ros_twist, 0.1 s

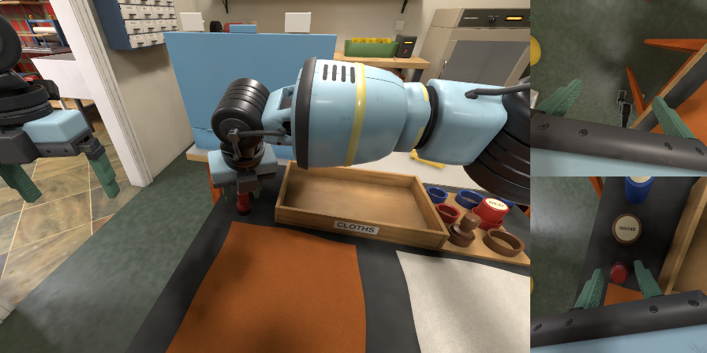R 606 9 873, 33 6 -94, 19 -98 0, 48. L 541 272 953, 0 0 -100, 0 -100 0, 110. Base. Camera 245 -8 1176, 81 -7 -59, -9 -100 0

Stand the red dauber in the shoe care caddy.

right_twist: {linear: {x: -0.009, y: -0.001, z: -0.006}, angular: {x: 0.00, y: 0.00, z: 0.00}}
right_gripper: {position: 0.013}
left_twist: {linear: {x: 0.000, y: 0.000, z: 0.000}, angular: {x: 0.00, y: 0.00, z: 0.00}}
left_gripper: {position: 0.110}
cmd_vel: {linear: {x: 0.000, y: 0.000}, angular: {z: 0.00}}
